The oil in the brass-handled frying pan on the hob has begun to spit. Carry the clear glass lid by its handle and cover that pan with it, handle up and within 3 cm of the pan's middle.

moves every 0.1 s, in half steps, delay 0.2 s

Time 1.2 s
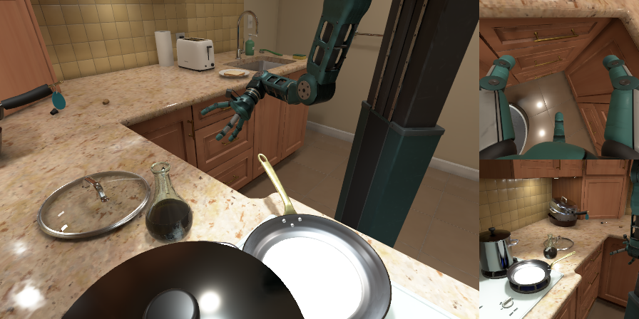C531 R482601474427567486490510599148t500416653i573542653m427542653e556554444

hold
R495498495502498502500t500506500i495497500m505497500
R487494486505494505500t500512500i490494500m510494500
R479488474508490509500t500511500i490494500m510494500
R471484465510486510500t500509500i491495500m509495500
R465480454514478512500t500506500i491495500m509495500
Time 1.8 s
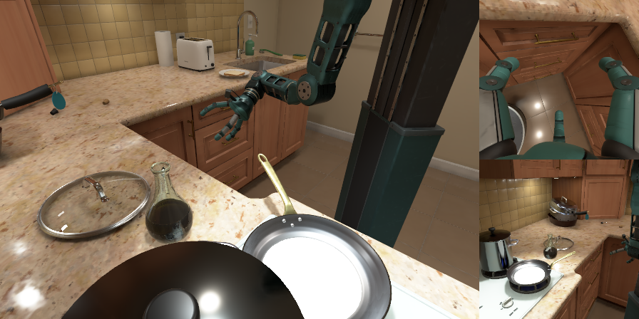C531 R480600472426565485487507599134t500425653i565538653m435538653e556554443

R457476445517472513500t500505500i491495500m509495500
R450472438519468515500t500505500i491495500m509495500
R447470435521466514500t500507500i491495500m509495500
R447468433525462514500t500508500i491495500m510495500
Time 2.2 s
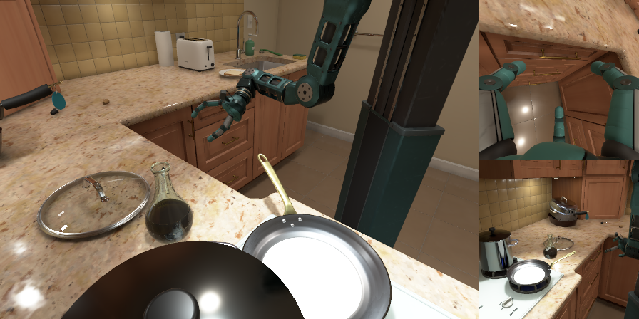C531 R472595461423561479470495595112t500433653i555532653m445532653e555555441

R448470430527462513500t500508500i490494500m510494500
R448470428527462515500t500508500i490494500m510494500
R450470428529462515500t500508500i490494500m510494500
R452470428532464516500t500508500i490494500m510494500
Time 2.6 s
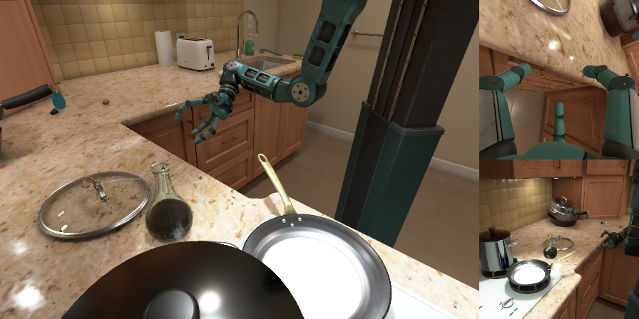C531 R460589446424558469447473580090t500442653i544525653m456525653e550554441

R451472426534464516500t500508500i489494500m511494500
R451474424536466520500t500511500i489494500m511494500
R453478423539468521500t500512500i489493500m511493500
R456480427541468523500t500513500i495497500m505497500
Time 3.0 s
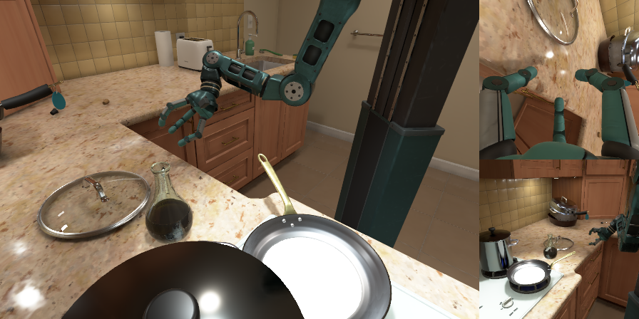C531 R449582430427557463433449554064t500452653i532518653m468518653e542552438

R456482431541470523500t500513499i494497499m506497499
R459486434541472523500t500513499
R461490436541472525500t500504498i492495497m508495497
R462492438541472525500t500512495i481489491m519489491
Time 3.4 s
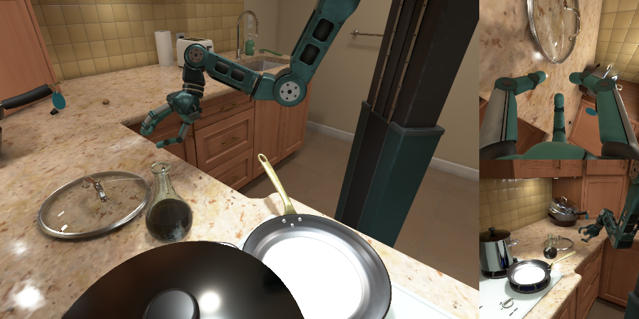C531 R440578414426556463435426519041t500468653i524514653m477514653e535550433

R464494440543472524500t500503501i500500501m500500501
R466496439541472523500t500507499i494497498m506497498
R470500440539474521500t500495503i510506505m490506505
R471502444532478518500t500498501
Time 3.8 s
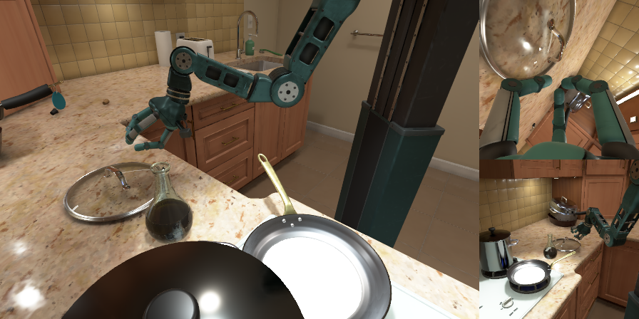C531 R431577400423553464450415481019t500477651i514508649m487508649e531549426

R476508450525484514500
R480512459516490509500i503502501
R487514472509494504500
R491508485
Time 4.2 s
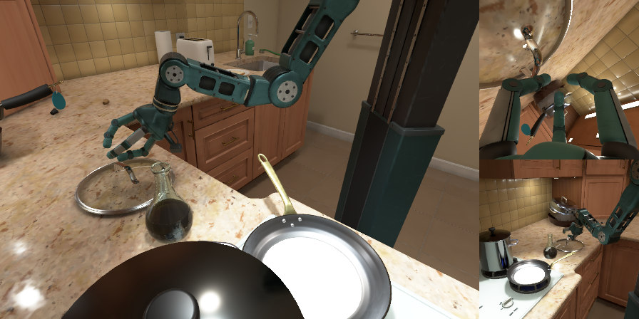C531 R426578389422552464465417456032t500475652i521512653m479512653e527546419

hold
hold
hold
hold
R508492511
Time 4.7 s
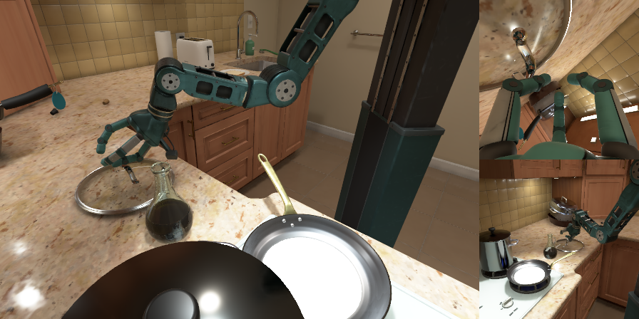C531 R424579386422552464467418453032t500475652i521512653m479512653e526545417

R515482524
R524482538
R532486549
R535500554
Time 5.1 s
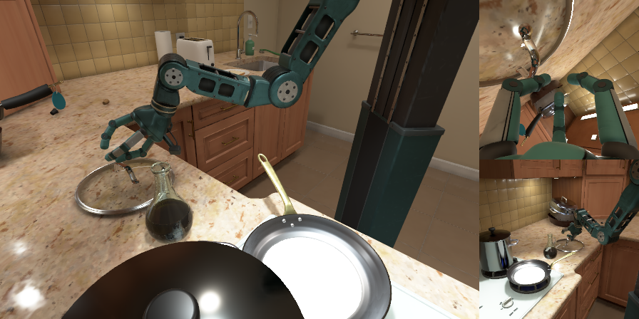C531 R426577389422552464467418453032t500475652i521512653m479512653e527546418

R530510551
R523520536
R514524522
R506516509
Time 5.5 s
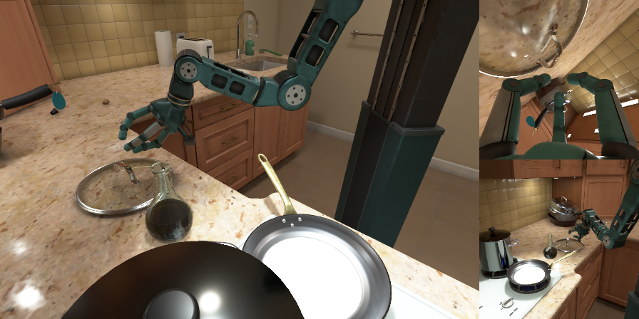C531 R433577400422552464467418453032t500475652i521512653m479512653e534550423

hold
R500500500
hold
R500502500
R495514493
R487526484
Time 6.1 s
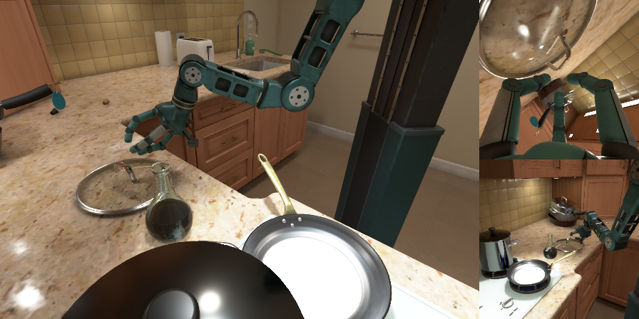C531 R434580402422552464467418453032t500475652i521512653m479512653e537551424

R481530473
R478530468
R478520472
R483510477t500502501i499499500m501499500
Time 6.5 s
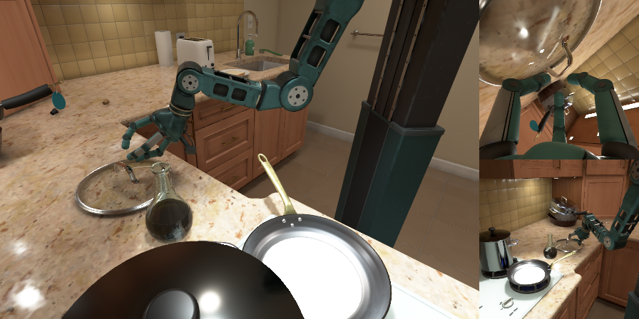C531 R432585399422552464467418453032t500475652i521512653m479512653e535550423

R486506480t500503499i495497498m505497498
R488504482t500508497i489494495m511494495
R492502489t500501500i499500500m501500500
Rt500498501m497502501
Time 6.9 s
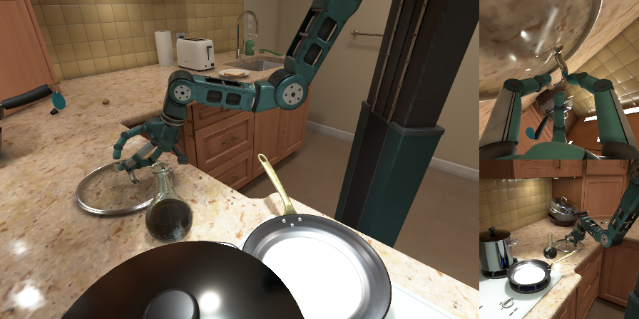C531 R428588393422552464467418453030t500477653i520512652m480512653e531548421

hold
Rt500501501i500500501m501500501
Rt500504500i496498500
Rt500505500m504498500
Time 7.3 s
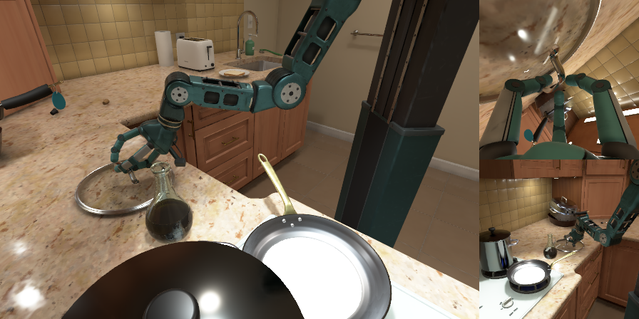C531 R427588392422552464467418453027t500477652i519511652m481511652e530548420

Rt500505500i496498500m504498500
Rt500505500i496498500m504498500
Rt500505500i496498500m504498500
Rt500505500i496498500m504498500
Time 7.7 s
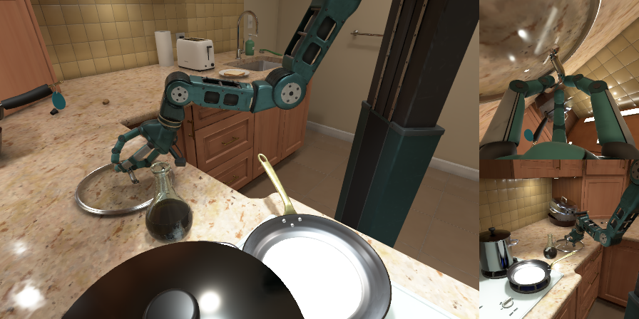C531 R427588392422552464467418453017t500483653i515508652m485509652e530548420

Rt500500499i496498500m504498500
R500498500t500499499i496498500m504498500
Ri496497500m505497500
Ri496497500m505497500
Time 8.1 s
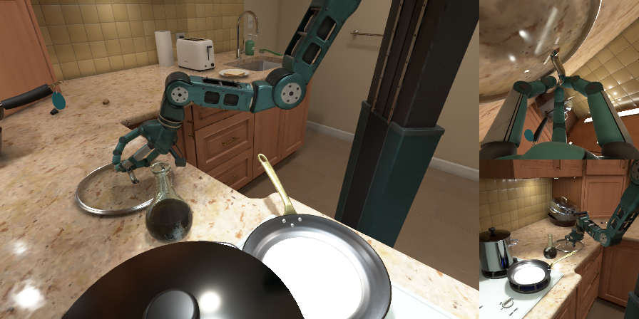C531 R427588392422552464467418453010t500485653i510506653m489506653e530548420

Ri495497500m505497500
Rt500503499i496498498m505497497
Rt500508496i491495493m510494492
Rm510494493
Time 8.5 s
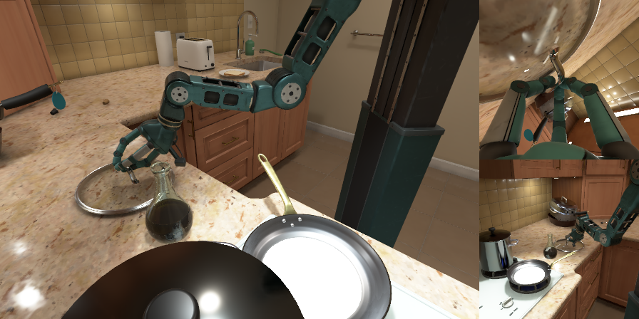C531 R427588392422552464467418453005t500484653i506504653m492505654e530548420

R500494500t500508497i492495495
R500486500t500508497i491495495m511494494
R500474500t500510496i489494493m513492492
R500464500t500512494i487492491m515491490
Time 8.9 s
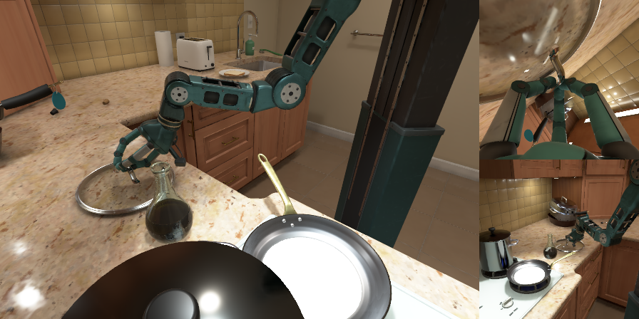C531 R427588392423552464467418453002t500485652i505503651m493504652e530548420

R502460502t500513494i485491490m517490489
R502462502t500514492i483490488m518489487
R500472502t500515492i482490487m520489486
R500480500
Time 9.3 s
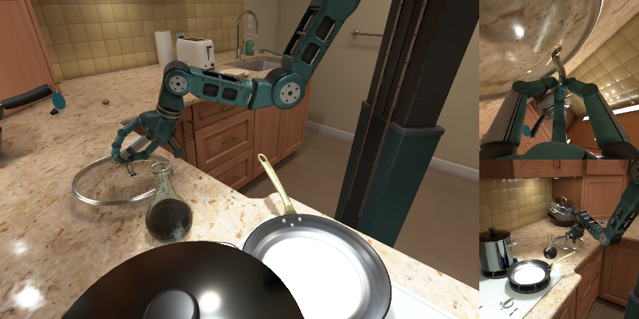C531 R427581392422552464467418453001t500487652i505503651m493504652e529548420

hold
hold
R502496500
hold
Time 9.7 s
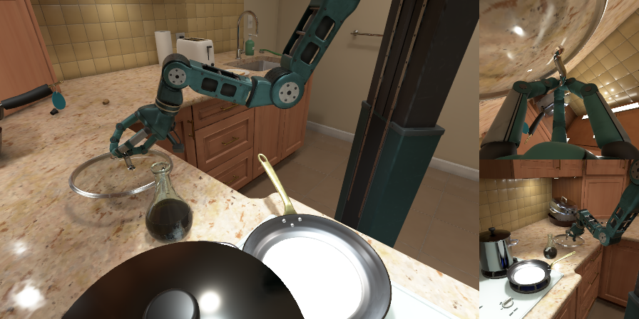C531 R427578392422552464467418453000t500488651i504503651m494504652e529547420

R500494500
R498480500500498502500
R493462497500496502500
R491442494498494502500
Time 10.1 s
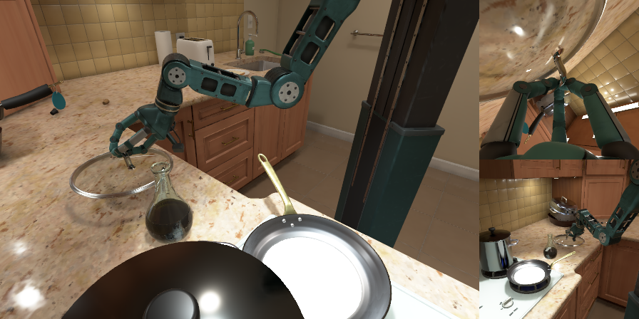C531 R427578392422552464467418453000t500489651i504503651m494504652e529547420

R492426489498492502500
R499410484499490504500
R510402476497486507500
R530406464495484507500
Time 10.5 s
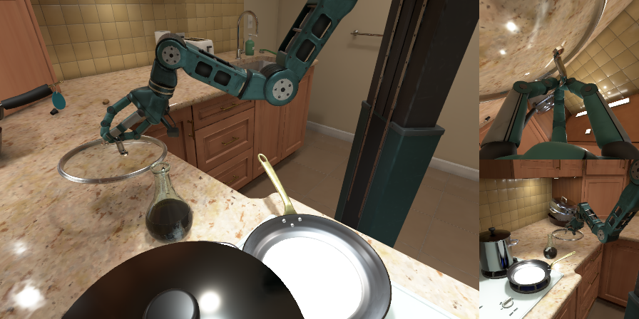C531 R425564390423550460471417452000t500489651i504503651m494504652e525545419

R549416456493482507500
R564430451494482509500
R576448449494480509500
R586466447494478509500
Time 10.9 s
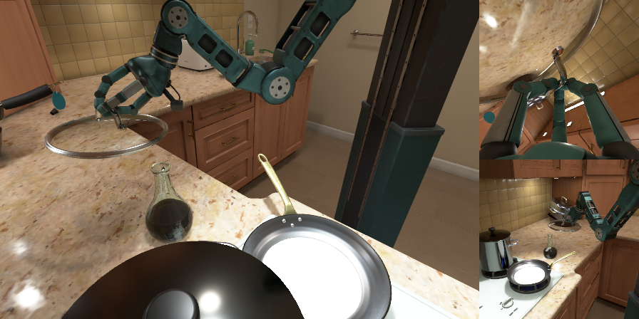C531 R432545382426544449481414452000t500489651i504503651m494504652e522543417

R590476448492478510500
R593488452493478507500
R595494452493478505500
R595498452494478503500
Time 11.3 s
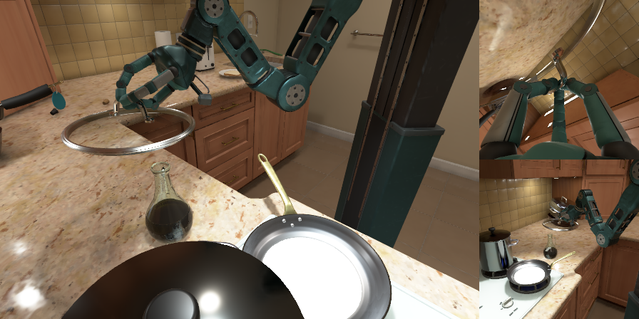C531 R451539370432537436494411455000t500489651i504503651m494504652e531548416

R595502452496476503500
R595504452498476502500
R595504452498478500500
R595506453498480500500
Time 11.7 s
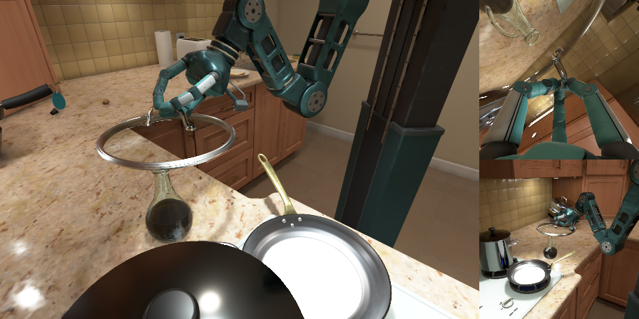C531 R471539359443533425504410457000t500490651i504503651m494504652e543552416

R595508453500480500500
R595510453500480500500
R593512456500480500500
R594518458504482497500
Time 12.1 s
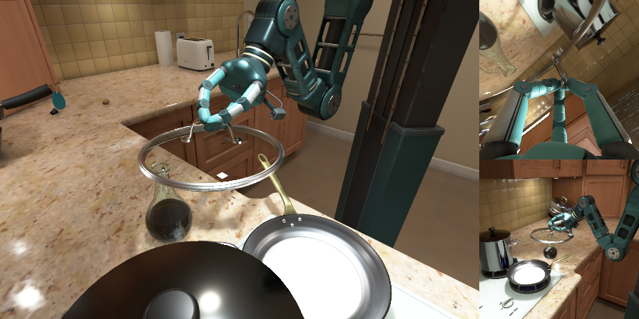C531 R492541348455533417510409459000t500490651i504503651m494504652e553554418

R592524458507484497500
R588534457511484496500
R583544454515486493500
R570548442515490493500
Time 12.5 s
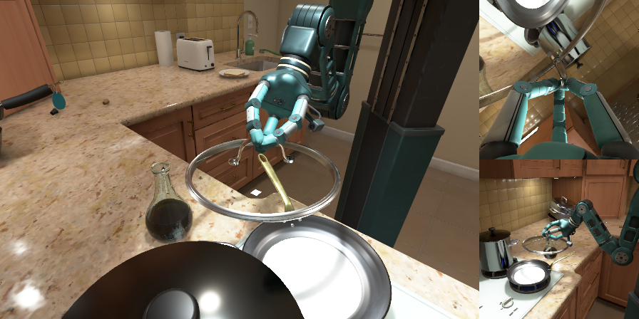C531 R513546338466536413514411457000t500490651i504503651m494504652e560556420

R556546430515494495500
R538544430513498495500
R525540436511500496500
R514538455
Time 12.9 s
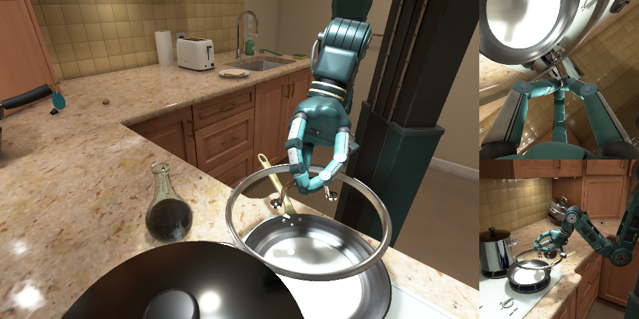C531 R527557325473547416513416448000t500490650i504503651m494504652e561555416

R509532474
R504526489
R502520498
R502520500502500500500
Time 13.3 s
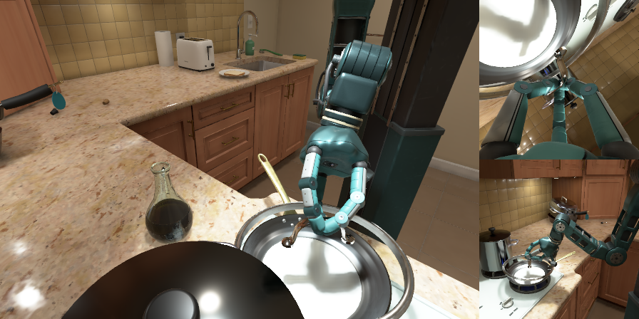C531 R530565316473551418512418445000t500490650i504503651m494504652e561554409

R500520502
R499512504
hold
hold
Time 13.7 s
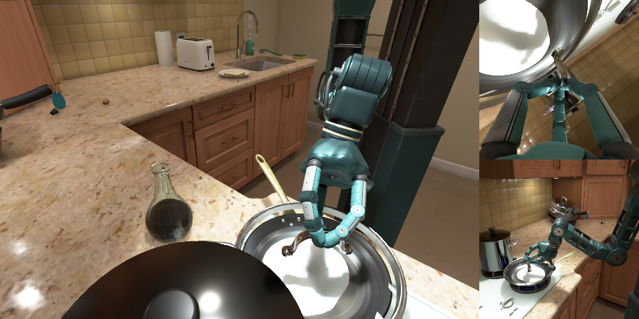C531 R530569314473551418512418444000t500491650i504503651m494504652e561554410

hold
hold
hold
hold
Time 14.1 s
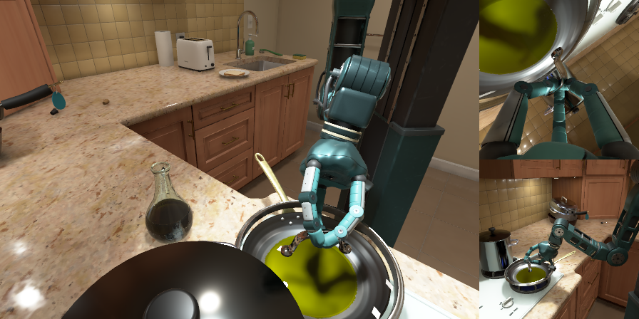C531 R530570315473551418512418444000t500491650i504503651m494504652e561554410

hold
hold
hold
hold
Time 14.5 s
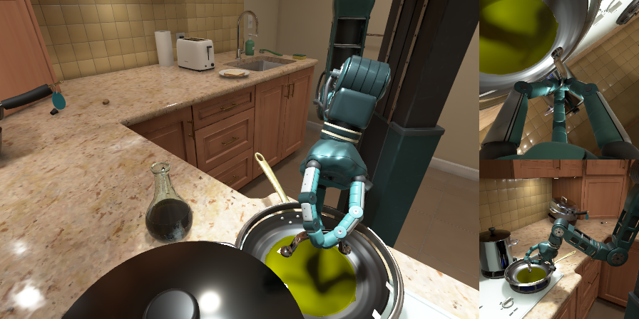C531 R530570315473552419512418444000t500491650i504503651m494504652e561554410

hold
hold
hold
hold
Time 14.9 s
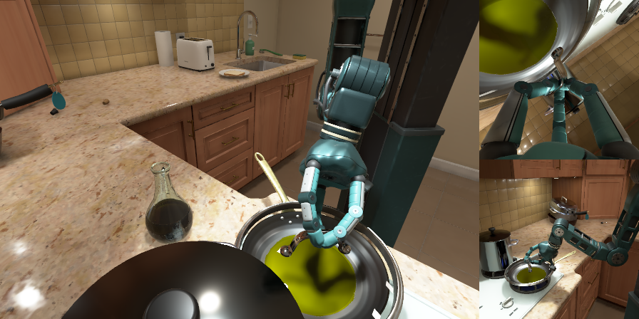C531 R530570315473552419512418444000t500491650i504503651m494504652e561554410

hold
hold
hold
hold
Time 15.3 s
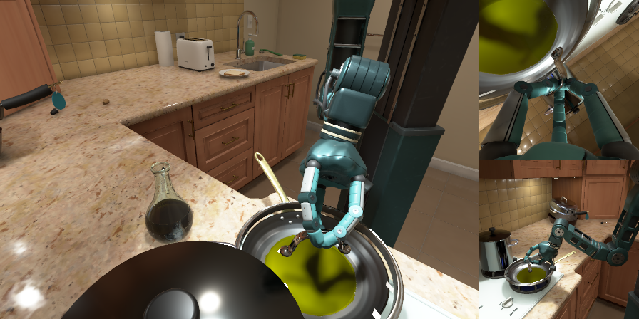C531 R530570315473552419512418444000t500491650i504503651m494504652e561554410

hold
hold
hold
hold
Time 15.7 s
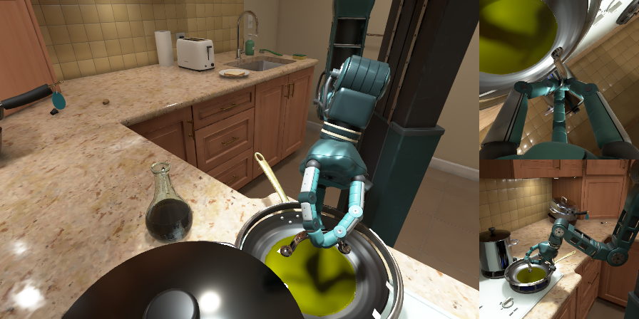C531 R530570315473552419512418444000t500491650i504503651m494504652e561554410

hold
hold
hold
hold
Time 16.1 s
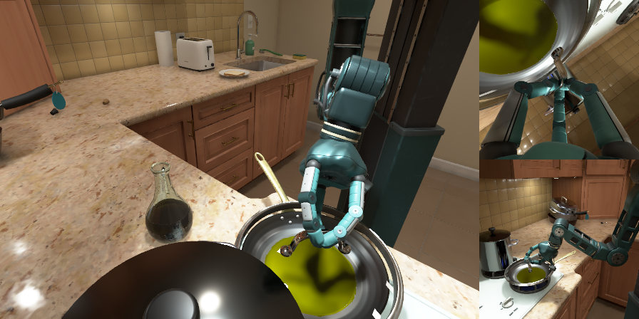C531 R530570315473552419512418444000t500491650i504503651m494504652e561554410

hold
hold
hold
hold
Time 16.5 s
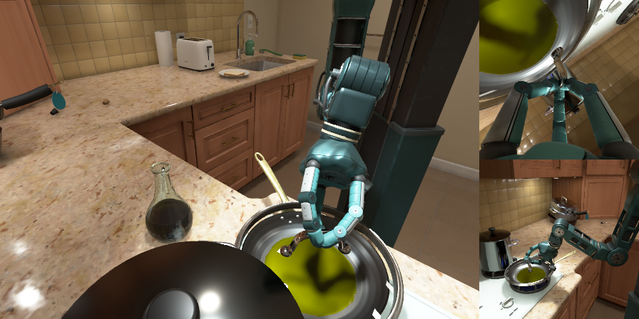C531 R530570315473552419512418444000t500491650i504503651m494504652e561554410

hold
R500498502t500506497i491495494m510494494
Rt500501500i499500500m501500500
Rt500499500i501500500m499500500
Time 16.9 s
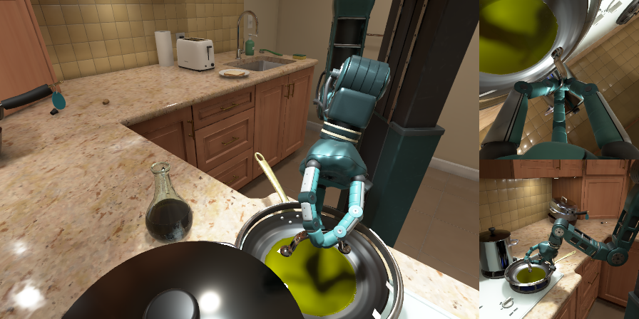C531 R530570315473552419512418444000t500491650i504503651m494504652e561554410

Rt500499500i501501500m499501500
Rt500498499i501501499m499501499
Rt500498499i502501499m498501499
Rt500491500i511506500m490506499
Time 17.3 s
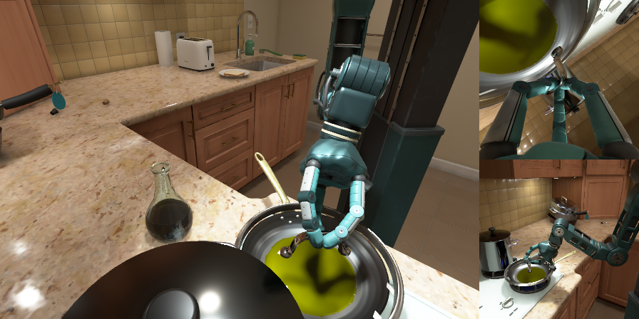C531 R530570315473551419512418444003t500488651i507504652m491505653e561554410

Rt500488501i513508501m488507500
Rt500490501i510506501m490506500
Rt500498501i504503501m496502501
R499500506t500497501i505503501m496502501
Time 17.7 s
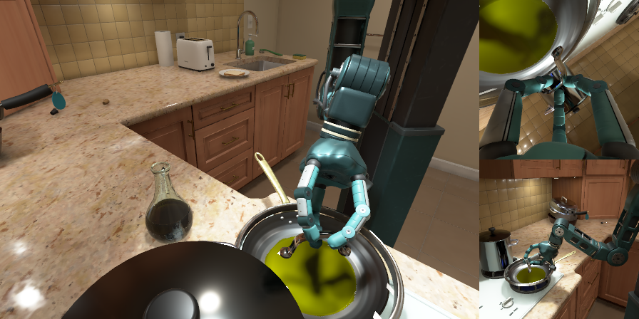C531 R530570315473552419512418444024t500477652i516509652m483510652e561554410

R497498517t500499500
R493492530t500498500i503502500m498501500
R491488538
R498482545498500500500t500495500i504502499m496502499
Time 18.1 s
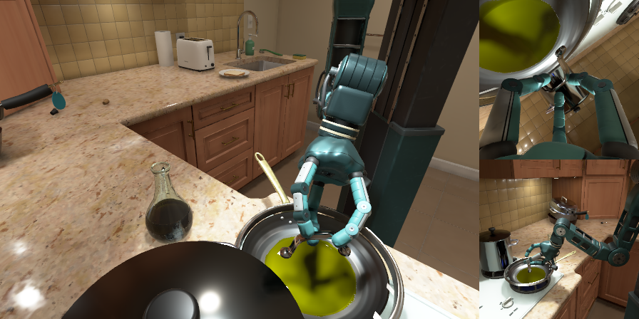C531 R530569318473552419512418444034t500474652i522513653m478513653e562554412

R514468552494500501500t500490500i508505499m491505500
R538458550491500504500t500485500i513507499m487508500
R565460543487500505500t500487500i512507500m488507500
R582466533485500505500i507504500
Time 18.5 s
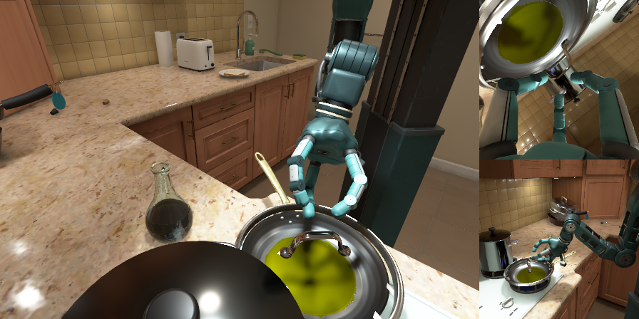C531 R531564328473549417512416446048t500467652i528516652m473516652e563556419

R582472527487500505500
R569478520491498504500m498501500
R552484515496498501500
R530490509
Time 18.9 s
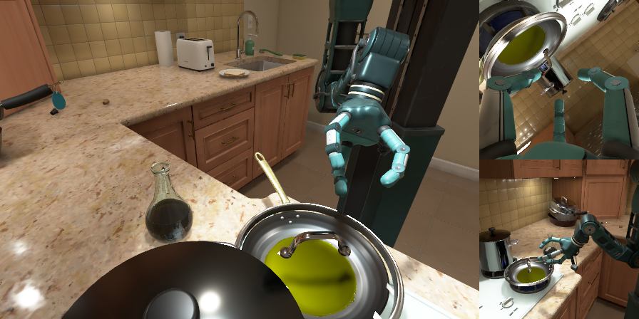C531 R548556335471540413515412455069t500457652i537521652m463521652e566556430

R513496502
hold
hold
hold
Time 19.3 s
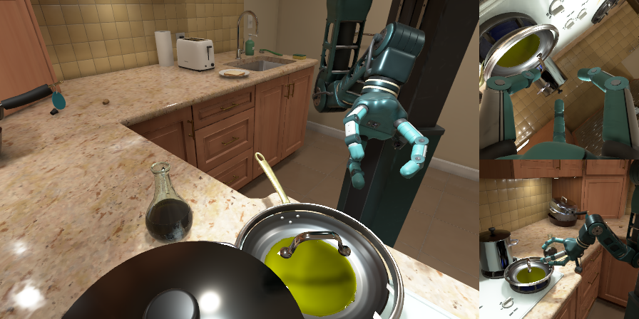C531 R553555337472539412516412455069t500457652i537521652m463522652e565556432

hold
hold
hold
hold
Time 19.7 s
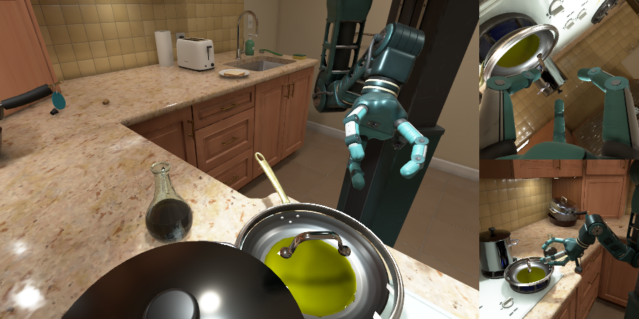C531 R553555337472539412516412456069t500457652i537521652m463522652e565556432

hold
hold
hold
hold
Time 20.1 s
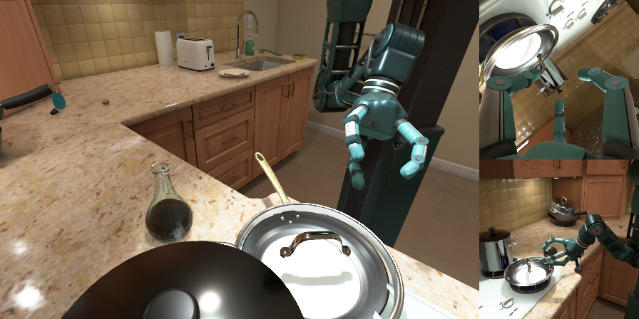C531 R553555336472539412516412456069t500457652i537521652m463522652e565556432

hold
hold
hold
hold
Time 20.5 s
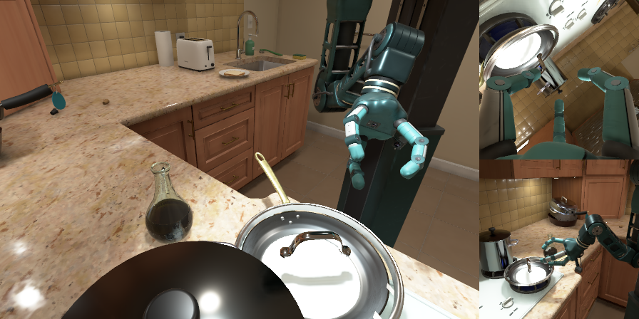C531 R553555336472539412516412456069t500457652i537521652m463522652e565556432

hold
hold
hold
hold
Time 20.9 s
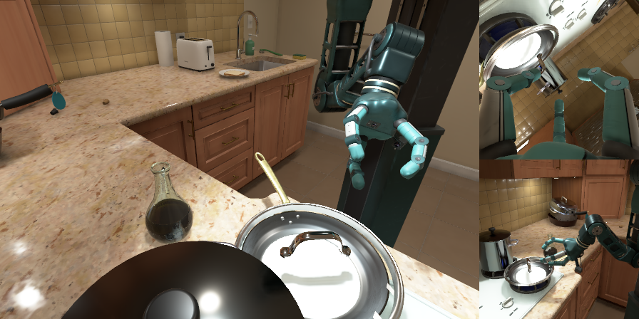C531 R553555336472539412516412456069t500457652i537521652m463522652e565556432

done
